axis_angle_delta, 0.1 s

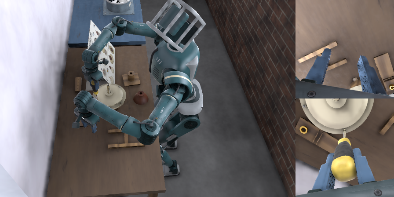R 467 100 259, 0 1 -100, -77 64 0, 29. L 455 391 281, 0 -1 -100, 81 -58 1, 46. Base. Camera 221 1126 1371, -3 -64 -76, -100 1 3

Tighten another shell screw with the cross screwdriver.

right position: 0.1 0.0 -0.2; rotation: 0.01 0.03 -1.00 22.0; gripper: 0.0
left position: 0.0 0.0 0.0
base: 0.0 0.0 0.0
